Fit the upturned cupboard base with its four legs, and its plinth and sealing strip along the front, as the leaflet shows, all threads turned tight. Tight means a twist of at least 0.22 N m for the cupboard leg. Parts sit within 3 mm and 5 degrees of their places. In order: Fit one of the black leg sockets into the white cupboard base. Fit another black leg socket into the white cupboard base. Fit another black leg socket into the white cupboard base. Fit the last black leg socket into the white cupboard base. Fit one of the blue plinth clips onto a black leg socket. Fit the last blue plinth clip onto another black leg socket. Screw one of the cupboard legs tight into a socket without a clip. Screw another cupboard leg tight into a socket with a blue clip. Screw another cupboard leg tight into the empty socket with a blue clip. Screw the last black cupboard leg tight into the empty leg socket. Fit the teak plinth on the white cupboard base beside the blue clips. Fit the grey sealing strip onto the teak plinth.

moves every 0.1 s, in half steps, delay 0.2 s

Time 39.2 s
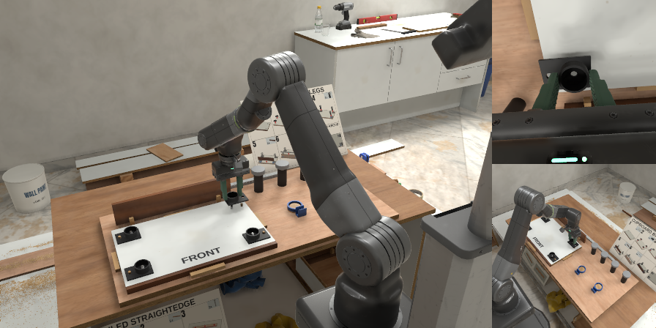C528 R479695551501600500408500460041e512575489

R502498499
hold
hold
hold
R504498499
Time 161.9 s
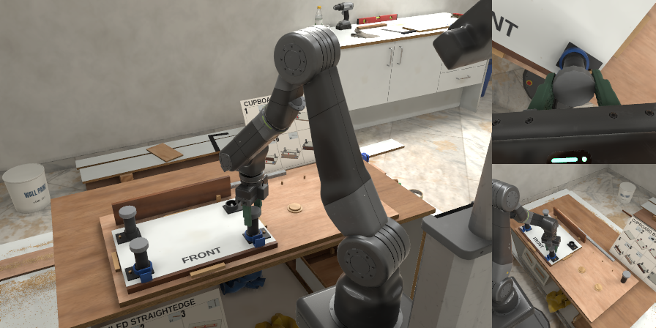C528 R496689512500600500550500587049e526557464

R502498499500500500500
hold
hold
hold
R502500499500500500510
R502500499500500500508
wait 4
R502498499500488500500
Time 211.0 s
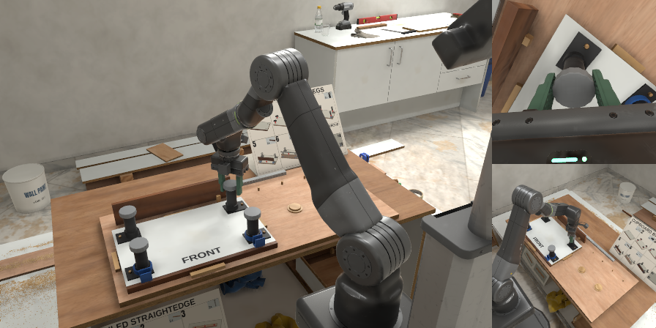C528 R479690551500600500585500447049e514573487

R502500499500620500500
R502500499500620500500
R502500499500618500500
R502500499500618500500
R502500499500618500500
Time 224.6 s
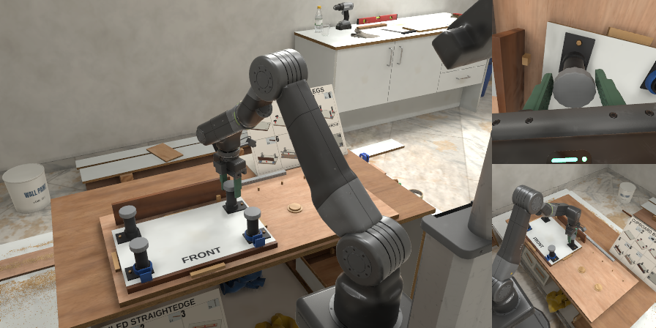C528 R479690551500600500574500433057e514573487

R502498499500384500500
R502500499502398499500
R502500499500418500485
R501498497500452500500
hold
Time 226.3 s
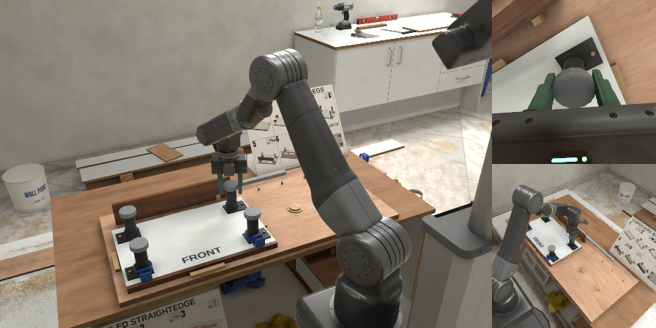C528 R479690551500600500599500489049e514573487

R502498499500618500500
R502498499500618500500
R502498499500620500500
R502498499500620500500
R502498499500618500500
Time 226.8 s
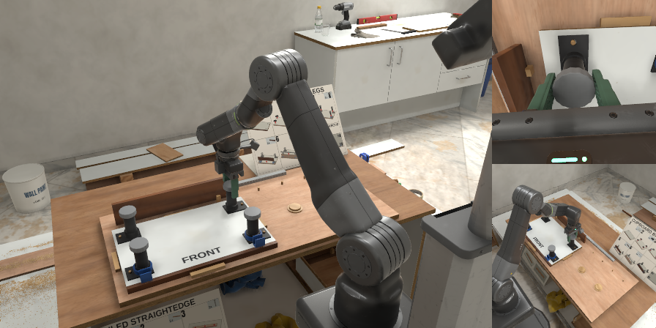C528 R479690551500600500545500411049e514573487

R502498499500618500500
R502498499500618500500
R502498499500618500500
R502498499500618500500
R502498499500620500500
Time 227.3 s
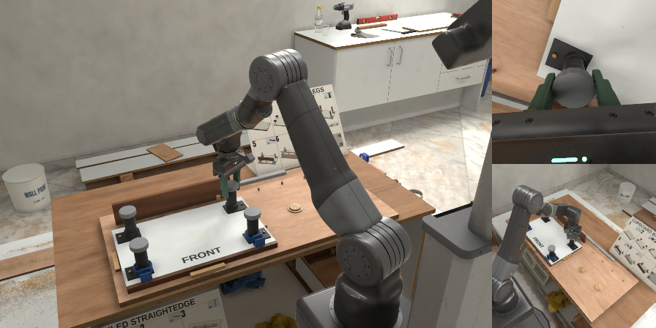C528 R479690551500600500432500427049e514573487

R502498499500620500500
R502498499500618500500
R502498499500618500500
R502498499500618500500
R502498499500618500500
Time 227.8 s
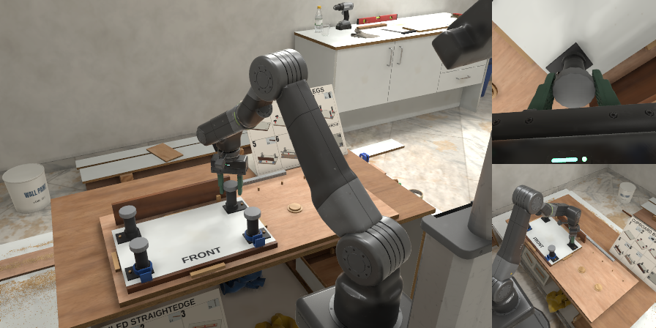C528 R479690551500600500404500529049e514573487

R502498499500618500500
R502498499500620500500
R502498499500620500500
R502498499500616500500
R504498499500602500500
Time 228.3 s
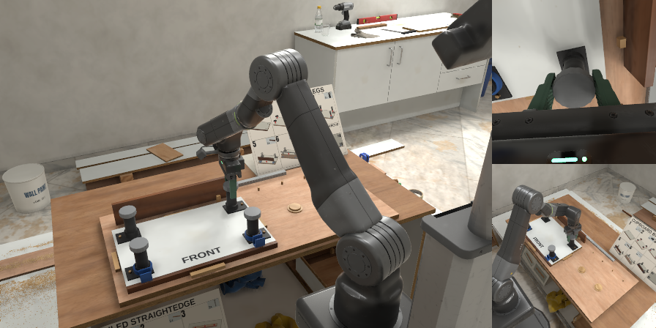C528 R479690551500600500472500596049e514573487

R504498499500582500500
R504498499500548500500
hold
hold
hold
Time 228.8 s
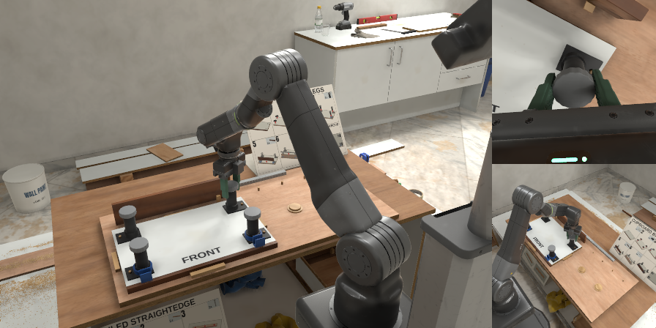C528 R479691551500600500560500580049e514573487

R502498499500500500510
R502498499500500500508
hold
hold
R502498499500482500500
R501498497500452500500
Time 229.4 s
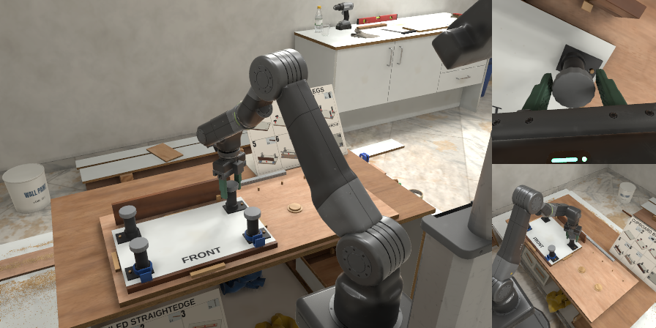C528 R479690551500600500561500579059e514573487

R501498497500424500500
R502498499500402500500
R502500499500392500500
R502500499500388500500
R501498497498386501500
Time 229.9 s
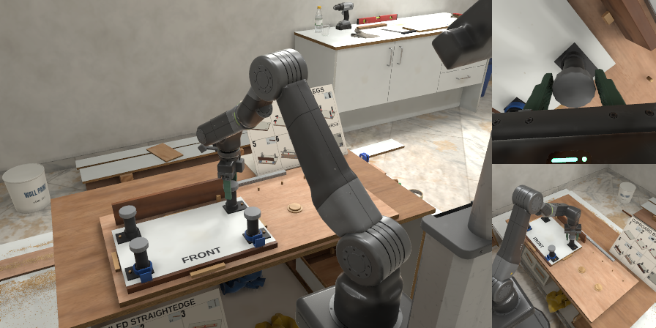C528 R479690551500600500513500599057e514573487

R502498499498386501500
R502498499500388500500
R502498499501388502500
R501498497501396502500
R504498499500410500500
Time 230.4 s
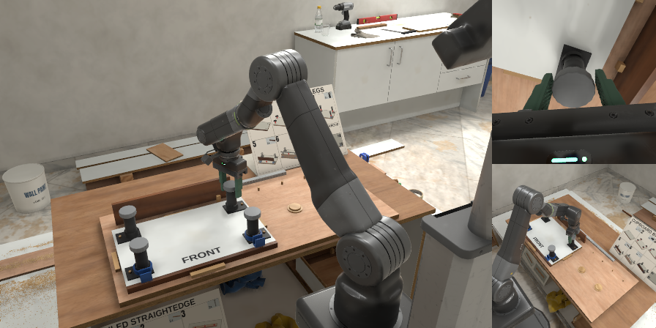C528 R479691551500600499421501561057e514574487

R502498499500436500482
R502498499500470500500
hold
hold
hold
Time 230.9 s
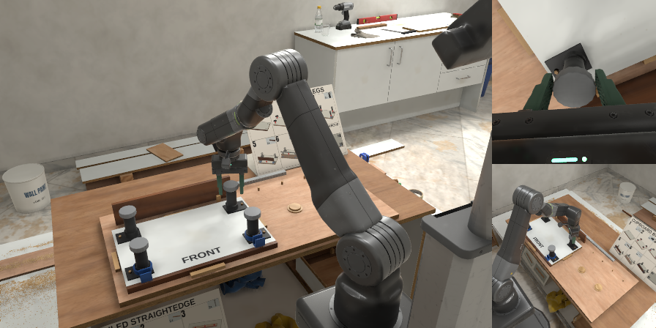C528 R479690551500600499400500496050e514574487

hold
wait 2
R503498497500532500500
R503498497500566500500
R501498497500590500500
R501498497500606500500
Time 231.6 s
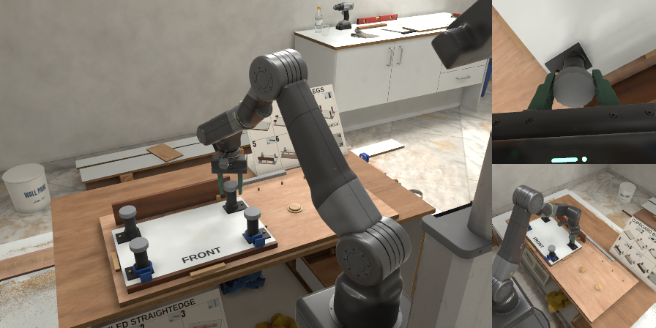C528 R479690551500600500401500512049e514573487

R502498499500614500500
R502498499500610500500
R502498499500590500500
R502498499500568500500
R502498499500548500500
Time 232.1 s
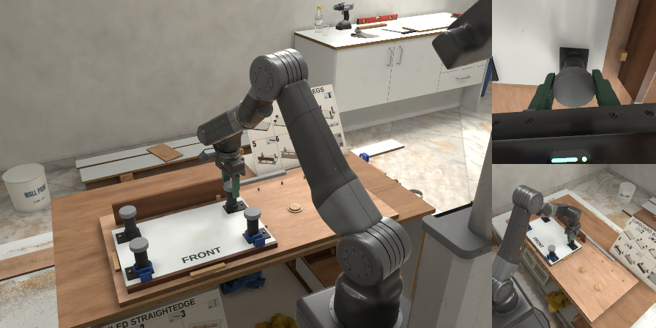C528 R479691551500600500454500589049e514573487

R502498499500534500500
R502498499500528500500
R502498499500528500500
R502498499500528500500
R502498499500528500500
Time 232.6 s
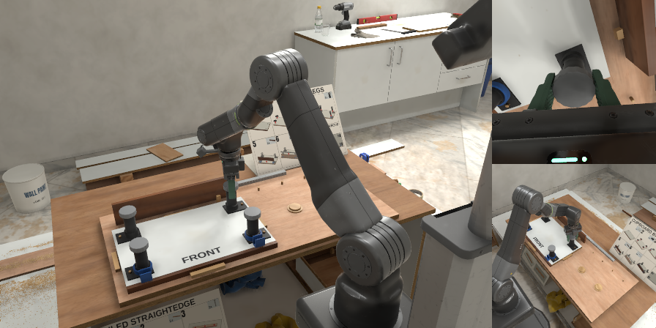C528 R479691551500600500488500599049e514573487

R502498499500530500500
R502498499500530500500
R502498499500522500500
R502498499500500500500
R502498499500494500500
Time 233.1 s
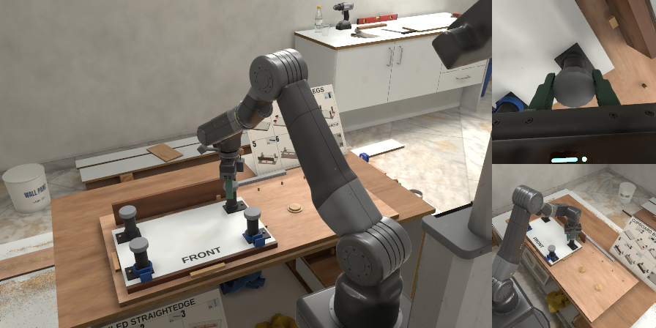C528 R479691551500600500514500599049e514573487

hold
hold
hold
R502498499500496500517
hold
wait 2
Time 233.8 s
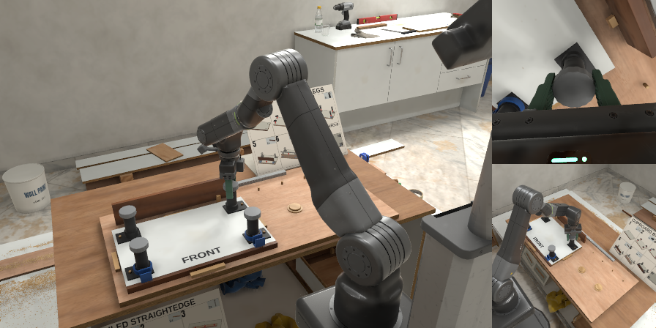C528 R479691551500600500514500599049e514573487

hold
hold
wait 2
R502482499
R502464499
R499442498
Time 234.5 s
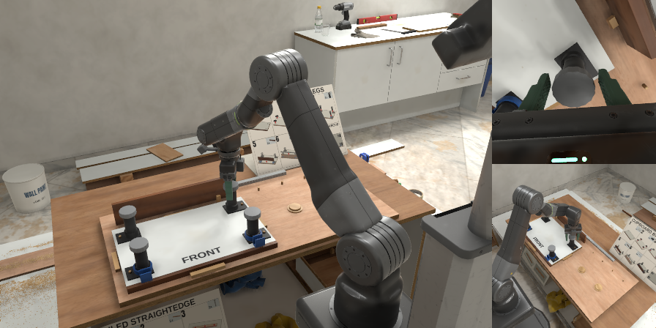C528 R479690551500600500512500599066e514573487

R491430499501498502500
R462426502500492500500
R429432507500486500489
R403454511500478500500
R391476514500470500479
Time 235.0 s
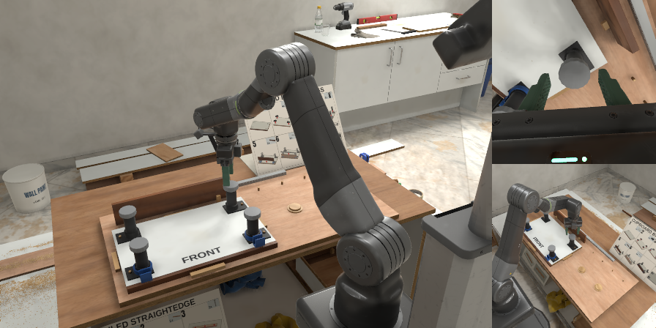C528 R476675551499600500509500600066e516569483

R387496513500466500500
R389506513501466502487
R399518511501466502500
R413530509500468500500
R438542508500470500500
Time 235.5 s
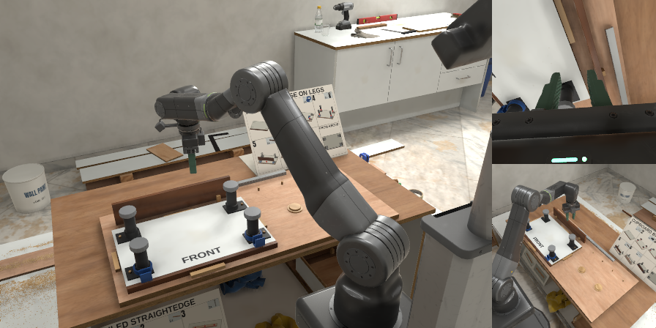C528 R447670555500600500483500598034e501581486

R461548505501474502500
R484540502501484502500
R496528500501492502500
R502514499
hold
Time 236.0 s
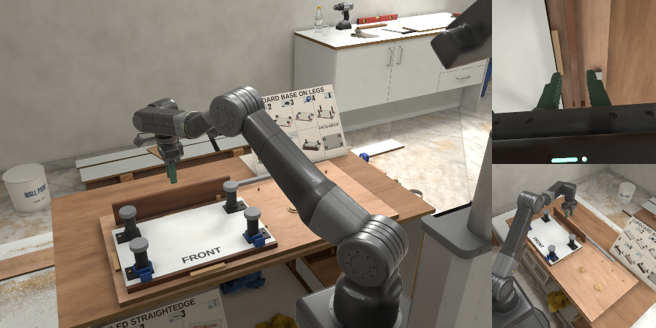C528 R431680556500600500460500591034e490596490

hold
hold
R502514499
R502530499500502500500
R502542499500504500500
R504544499
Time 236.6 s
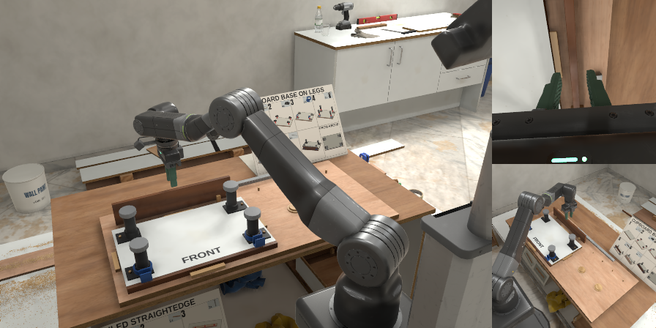C528 R431683557500600500458500591034e489597490

R504540499
R504528499
R502512499
hold
hold
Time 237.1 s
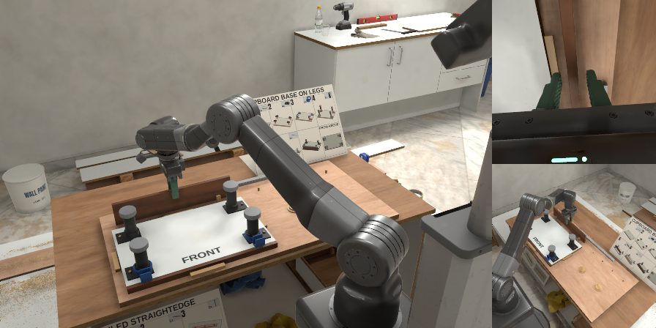C528 R431695557500600500459500591034e487601492

R504498499500500500466
hold
R502498499
hold
hold
hold
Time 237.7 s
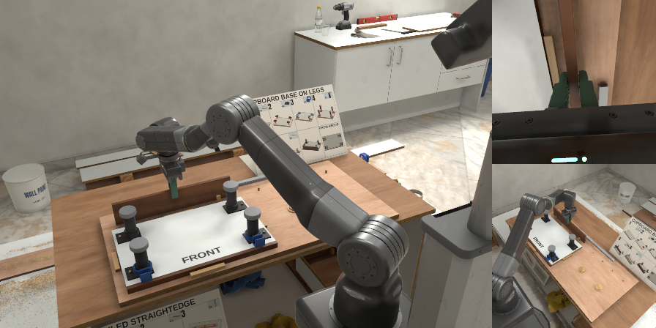C528 R431695557500600500459500591012e487601492

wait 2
R502480499
R502460499
R504430499
R504408499
R505388496
R506380489
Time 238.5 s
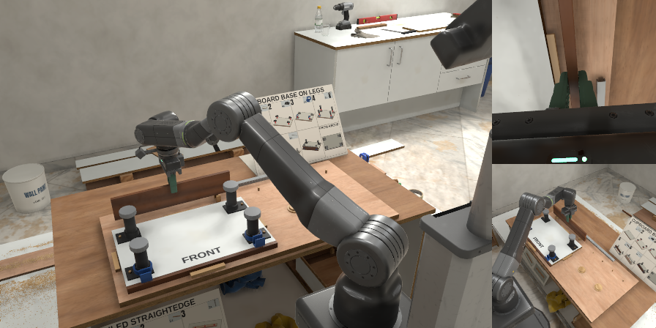C528 R431688557500600500459500591012e489598491

R514386471
R523404450
R536442419
R548478394
R552496384
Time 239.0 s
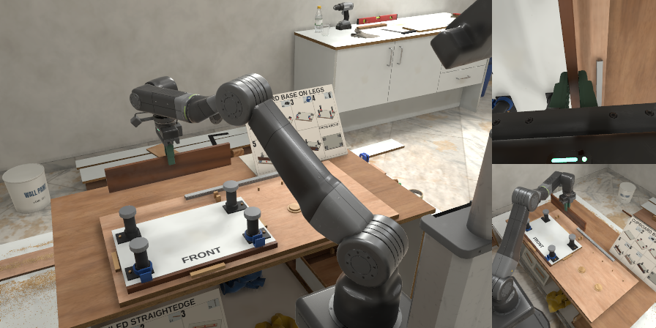C528 R433660551500600500459500591012e496584483

R552498384
R552498384
R554496383
R554496383
R552498384
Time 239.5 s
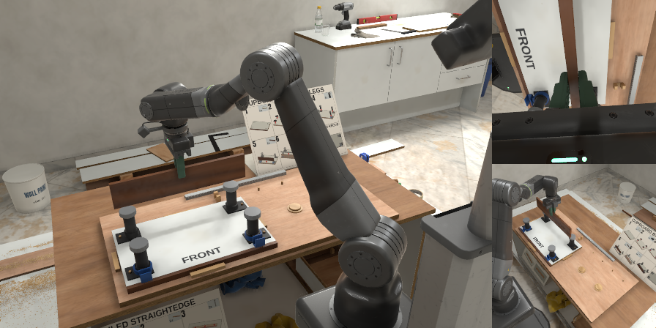C528 R446657521500600500459500591012e511563463

R551506387
R549518396
R534552428
R516584465
R506592489
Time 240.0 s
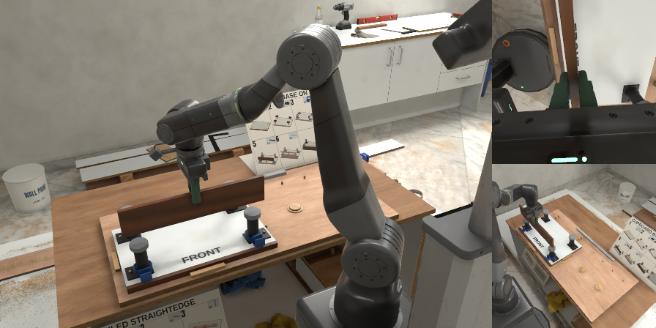C528 R459659493500600500459500591012e527553447

R503576497
R504552499
R502534499
R503516501
hold
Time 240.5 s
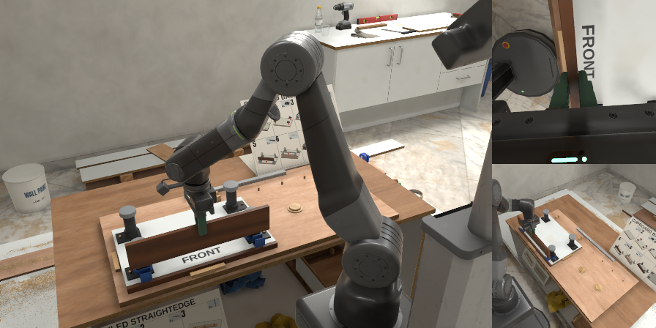C528 R462680485500600500459500591012e518557449

hold
hold
hold
R502502499
R504506500
R505508502
